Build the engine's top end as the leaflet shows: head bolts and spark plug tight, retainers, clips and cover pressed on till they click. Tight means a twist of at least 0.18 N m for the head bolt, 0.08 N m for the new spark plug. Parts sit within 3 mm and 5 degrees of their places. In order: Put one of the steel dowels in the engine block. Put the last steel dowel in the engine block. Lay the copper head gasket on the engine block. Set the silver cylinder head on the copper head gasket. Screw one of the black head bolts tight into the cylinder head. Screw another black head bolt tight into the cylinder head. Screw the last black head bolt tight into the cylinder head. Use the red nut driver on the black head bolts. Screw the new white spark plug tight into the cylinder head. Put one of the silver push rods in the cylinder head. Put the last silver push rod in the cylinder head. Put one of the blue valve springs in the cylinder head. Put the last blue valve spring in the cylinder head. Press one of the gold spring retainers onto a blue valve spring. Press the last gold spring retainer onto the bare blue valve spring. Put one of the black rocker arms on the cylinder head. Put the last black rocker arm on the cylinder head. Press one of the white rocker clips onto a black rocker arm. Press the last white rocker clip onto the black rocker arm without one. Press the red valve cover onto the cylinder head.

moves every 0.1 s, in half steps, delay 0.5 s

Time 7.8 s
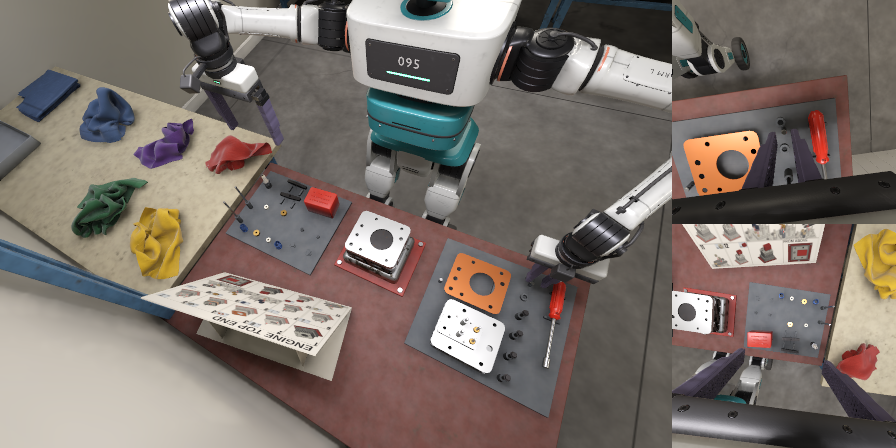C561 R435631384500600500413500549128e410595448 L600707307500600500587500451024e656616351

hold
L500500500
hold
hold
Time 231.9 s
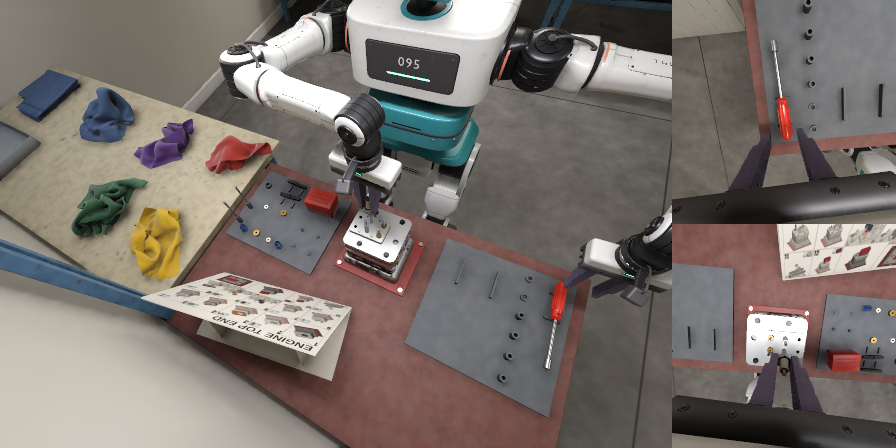C561 R504655336500600502414499551019e449595386 L613690297500600500410500544044e659613356

R497536500
R498518501
hold
hold
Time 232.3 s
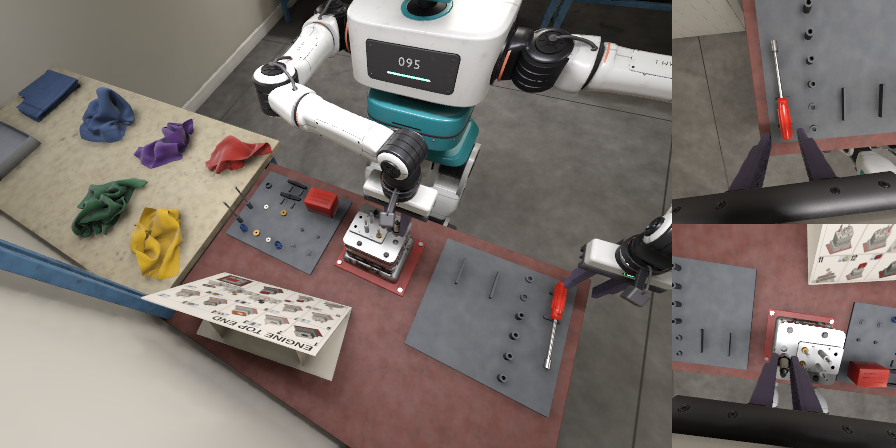C561 R514668329499600501413499549019e459602380 L613690297500600500410500544044e659613356

hold
R500502500
hold
R500504500
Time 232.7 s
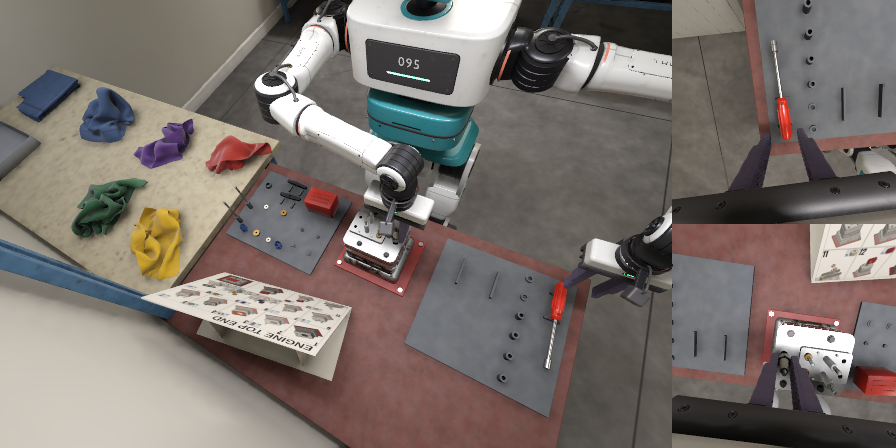C561 R513673329500600500413500549019e458604379 L613690297500600500410500544044e659613356

R502508499
R500512500
R500512500
R500510500
hold
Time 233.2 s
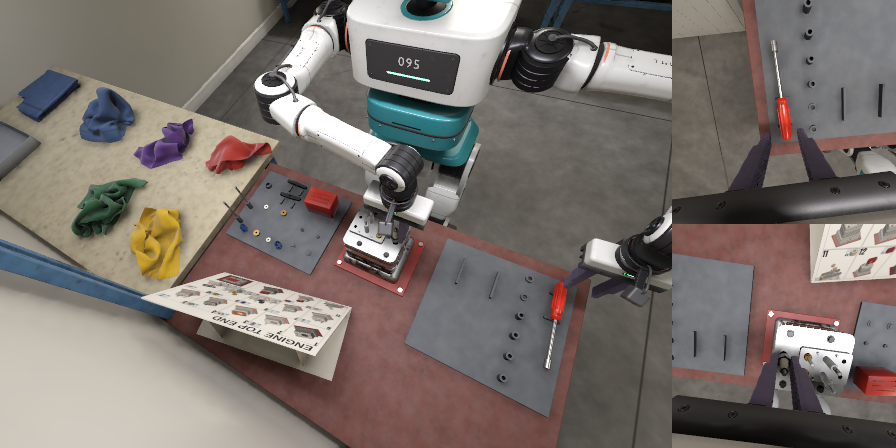C561 R513673329500600500413500549019e458604379 L613690297500600500410500544044e659613356

hold
R500504500500550500500e501488502
R500504500500600500500
R498504501500616500500
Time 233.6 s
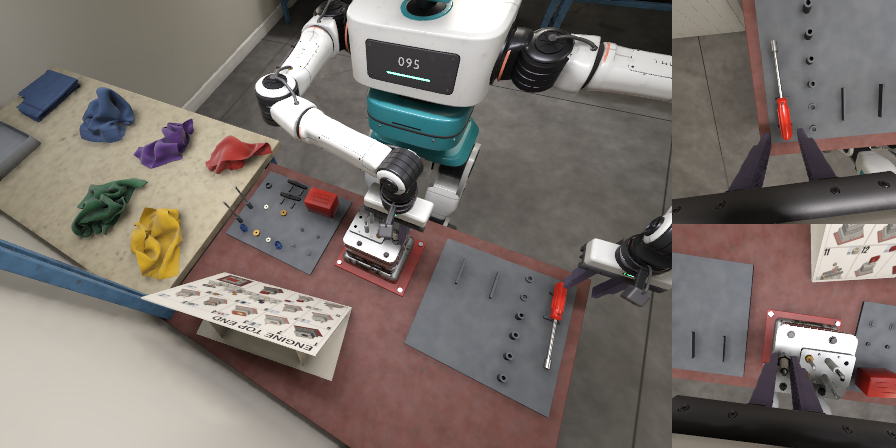C561 R513676329500600500413500549019e458606379 L613690297500600500410500544044e659613356

R498504501500618500500
R498504501500620500500
R498502501500620500500
R498502501500618500500
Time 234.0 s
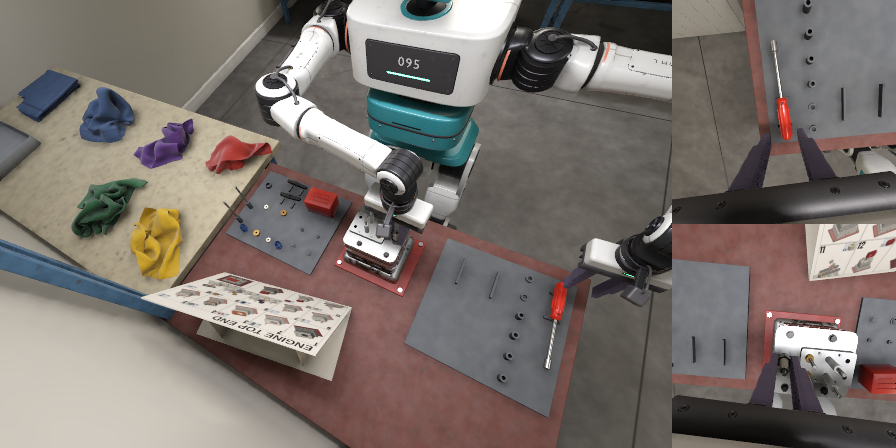C561 R513676329500600500421500562019e458604379 L613690297500600500410500544044e659613356

R500502503500618500500
R500502503500620500500
R500502503500620500500
R500502503501618502500
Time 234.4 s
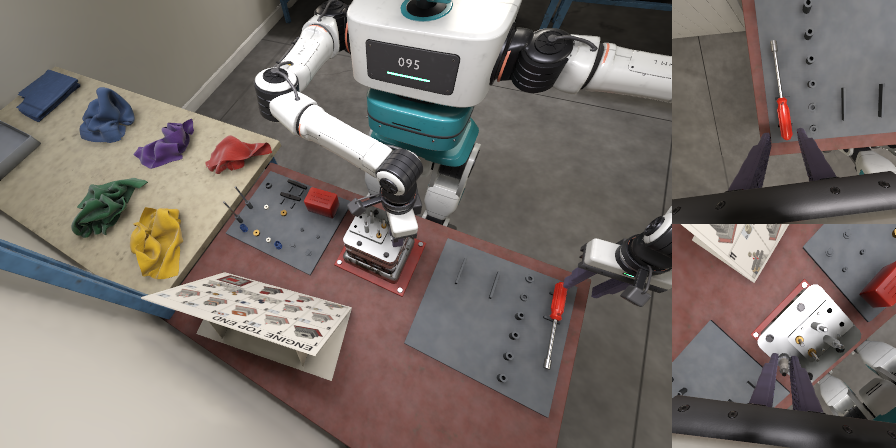C561 R513676329500600500509500600019e458602380 L613690297500600500410500544044e659613356

R500502503501618502500
R501502504500620500500
R501502504500618500500
R501502504503618500500
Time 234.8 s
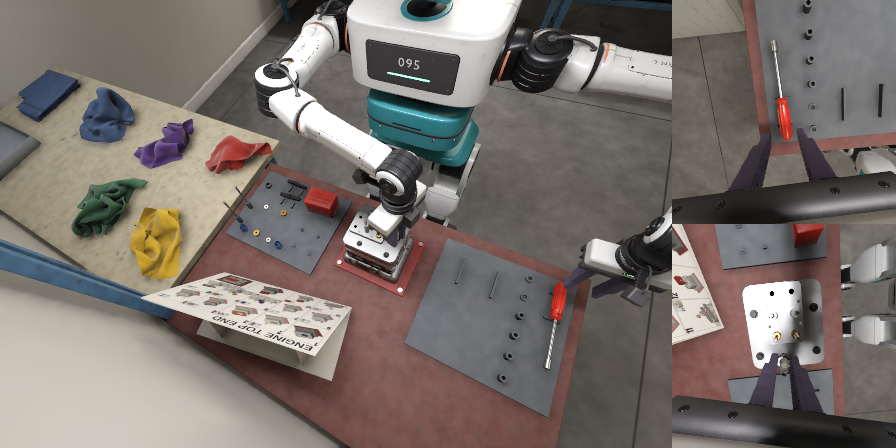C561 R513676329500600500584500555019e459600380 L613690297500600500410500544044e659613356

R501502504503618500500e511478502
R502502503500616500500
R502502503500612500500
R502502503502584499500
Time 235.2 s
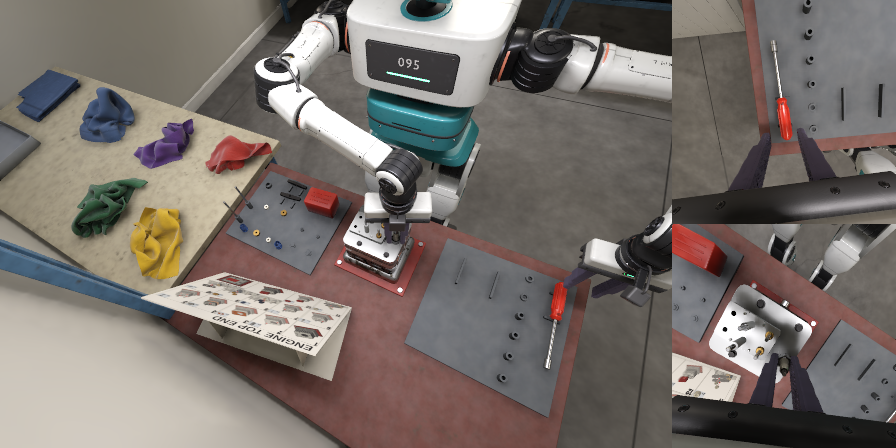C561 R513676329500600499598500479019e459597380 L613690297500600500410500544044e659613356

R502502503502552499515
R502502503500524500508
hold
R502502503502500499500
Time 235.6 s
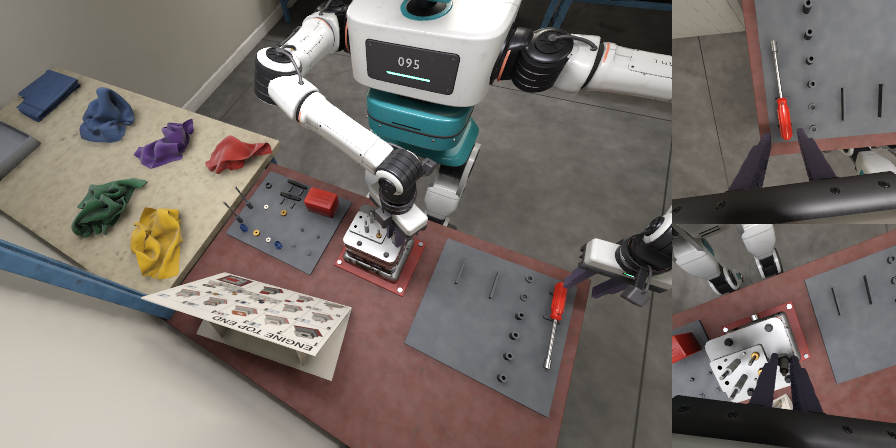C561 R513676329500600499545500411019e461593381 L613690297500600500410500544044e659613356

hold
hold
R499500498500492500500
R499500498500450500500
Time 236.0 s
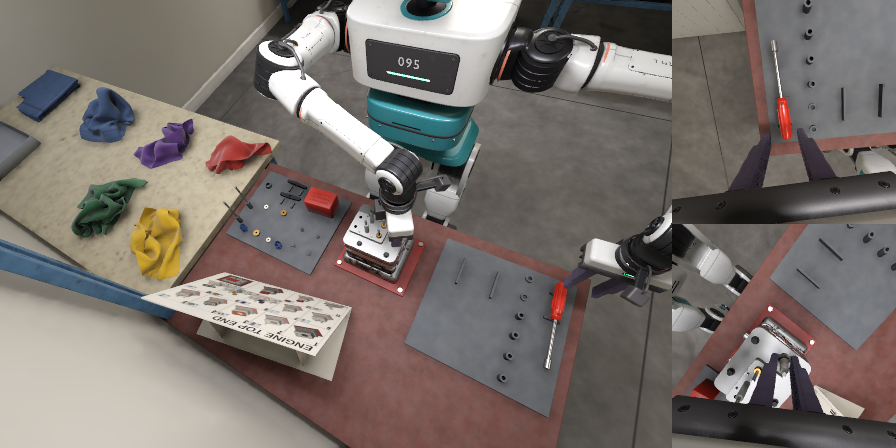C561 R513676329500600499501499400019e462591381 L613690297500600500410500544044e659613356

R500500500500406500500
R500500500500386500500
R499498498500382500500
R499500498500382500500
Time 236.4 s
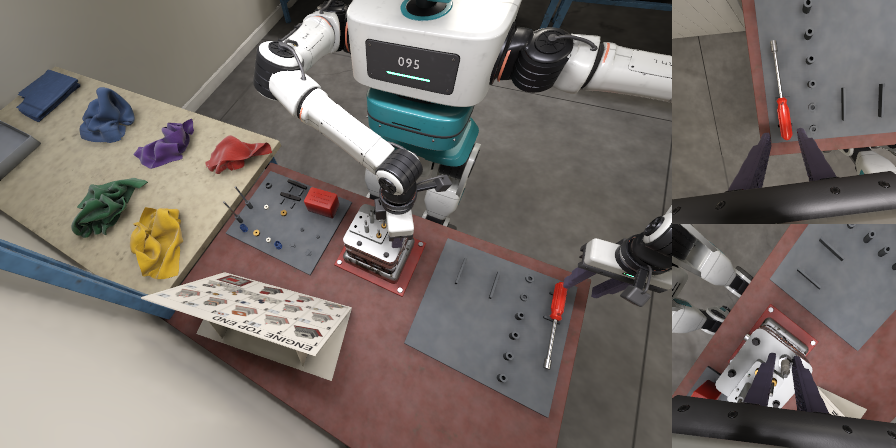C561 R513676329500600500501500400027e462591381 L613690297500600500410500544044e659613356

R500500500500382500500
R501500502499382498500
R500500500499382498500
R500500500500382500500
